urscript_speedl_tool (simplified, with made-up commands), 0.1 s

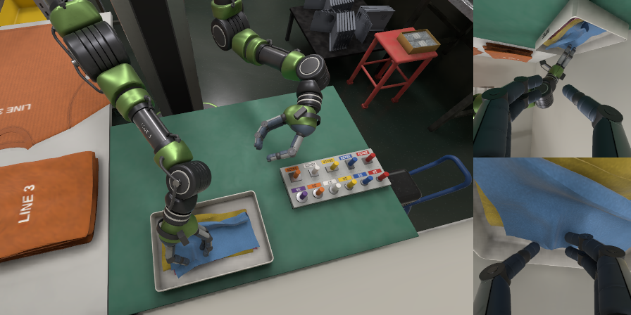R -108 662 58, 23 88 -42, 84 5 54, 35, tips 0 -26 146, 12 26 147, -12 26 147. L 76 524 294, -75 36 -56, 60 -1 -80, 28, tips 0 23 146, 12 -22 146, -12 -22 146. Base. Camera 707, 0 89 46, 100 0 0

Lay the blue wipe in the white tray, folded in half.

right: speedl(in_tool([0.001, -0.005, 0.008, 0.00, 0.00, 0.00]), a=5)
right: rq_move(185)
right: set_thumb([0.000, 0.000, 0.000])
right: set_index([0.000, 0.000, 0.000])
right: set_middle([0.000, 0.000, 0.000])
left: speedl(in_tool([0.000, -0.013, -0.013, 0.01, -0.05, 0.01]), a=5)
left: rq_move(197)
left: set_thumb([0.000, 0.000, 0.000])
left: set_index([0.000, 0.000, 0.000])
left: set_middle([0.000, 0.000, 0.000])
set_base([0.000, 0.000, 0.00])
